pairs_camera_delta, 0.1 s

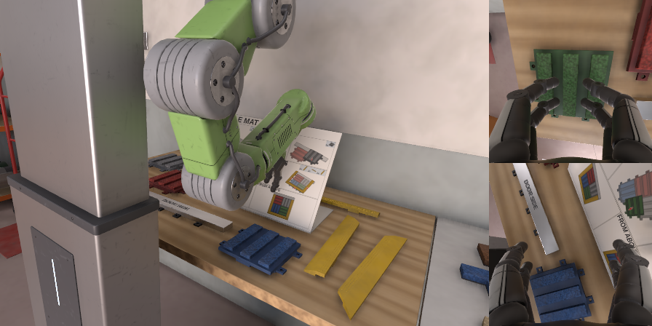R 19 62 870, -41 75 53, 78 -1 62, 126, tips 18 -74 147, 18 74 147, -18 74 147, -18 -74 147. L -458 5 1149, -11 89 44, 82 33 -47, 35, tips 18 26 147, 18 -25 146, -18 -25 146, -18 25 146. Base. Camera 1227, 6 -95 -31

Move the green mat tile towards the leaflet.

L: position x=-4 y=+1 z=-1 rotation rx=-3.3 ry=+0.1 rz=-1.0 grip=+1 thumb thumb_x=+0 thumb_y=+0 thumb_z=+0 index index_x=+0 index_y=-1 index_z=+0 middle middle_x=+0 middle_y=-1 middle_z=+0 ring ring_x=+0 ring_y=+1 ring_z=+0
